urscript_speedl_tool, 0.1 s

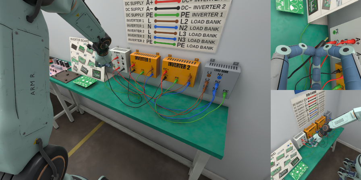R -206 319 729, -19 76 63, 88 -16 45, 0, tips 0 -9 133, 5 3 130, -8 6 134. Camera 519, -4 58 81, 100 6 0

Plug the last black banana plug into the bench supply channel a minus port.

speedl(in_tool([0.038, 0.101, -0.015, -0.29, 0.02, 0.96]), a=5)
rq_move(252)
set_thumb([0.000, 0.000, 0.000])
set_index([0.000, 0.000, 0.000])
set_middle([0.000, 0.000, 0.000])
